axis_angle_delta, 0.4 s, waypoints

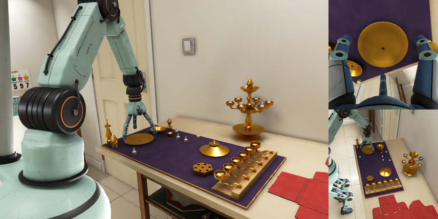R 409 148 59, -1 -1 -100, -43 90 -1, 142, tips 0 -82 147, 71 41 147, -71 41 147. Base. Camera -299 -572 418, 76 60 -25, 60 -79 -6

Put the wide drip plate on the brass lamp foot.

position: 0.2 -0.1 -3.4; rotation: 0.74 -0.67 -0.12 0.5; thumb: 0.0 0.0 0.0; index: 0.0 0.0 0.0; middle: 0.0 0.0 0.0
base: 0.0 0.0 0.0
